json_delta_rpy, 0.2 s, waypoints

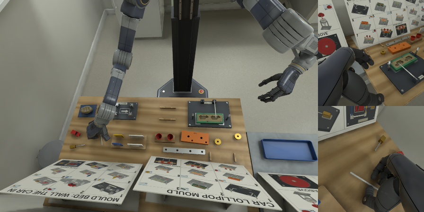R 566 -441 815, 0 0 -100, 33 -94 0, 6, tips 18 32 106, 18 63 107, 6 43 74, -10 40 66, -22 39 60. L 377 338 975, -1 -59 -81, -97 21 -14, 66, tips 15 -7 124, 24 -87 125, 6 -87 125, -10 -40 66, -21 -39 59. Base. Camera 805 -30 1647, -45 -12 -88, -7 99 -10

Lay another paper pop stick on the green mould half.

{"right": {"position": {"x": 0.0, "y": 0.2, "z": -1.2}, "rotation": {"roll": 0.2, "pitch": 0.2, "yaw": 0.0}, "grip": 0.00, "thumb": {"thumb_x": -1.0, "thumb_y": 3.9, "thumb_z": 0.0}, "index": {"index_x": 0.2, "index_y": -6.6, "index_z": 0.4}, "middle": {"middle_x": 0.0, "middle_y": 0.2, "middle_z": -0.1}, "ring": {"ring_x": -0.1, "ring_y": -0.9, "ring_z": -1.2}, "little": {"little_x": 0.0, "little_y": -0.1, "little_z": -0.1}}, "left": {"position": {"x": 0.3, "y": -0.4, "z": 0.1}, "rotation": {"roll": -0.3, "pitch": -0.3, "yaw": 0.8}, "grip": 0.69, "thumb": {"thumb_x": 0.1, "thumb_y": 0.1, "thumb_z": 0.0}, "index": {"index_x": 0.1, "index_y": 0.0, "index_z": 0.4}, "middle": {"middle_x": 0.0, "middle_y": -0.9, "middle_z": 0.0}, "ring": {"ring_x": -0.1, "ring_y": -0.4, "ring_z": -0.3}, "little": {"little_x": -0.3, "little_y": 0.1, "little_z": 0.9}}, "base": {"forward": -0.3, "left": -0.1, "turn_left": 0.0}}
